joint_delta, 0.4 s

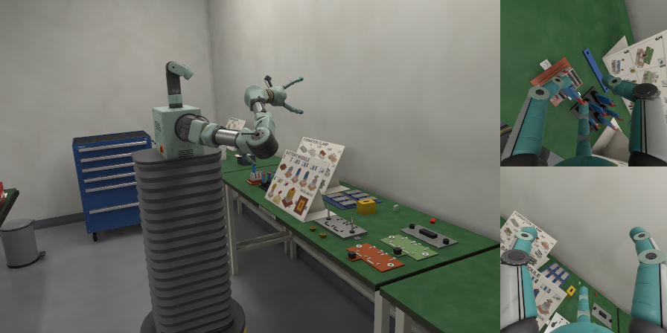R joints 72 66 -34 141 -154 78 -59, 504 -242 1388, 94 32 -7, 33 -94 3, 142, tips 0 -82 147, 71 41 147, -71 41 147. L joints 61 69 -79 98 63 -51 -121, 582 442 949, 63 1 -77, 77 1 63, 53, tips 0 40 146, 26 -16 151, -29 -16 152. Torso joints 457. Base. Camera -335 -1757 1504, 36 90 -24, 92 -39 -6

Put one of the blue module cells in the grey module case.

L465481496467455543504485t500501501i497500500m503501499 B500500500
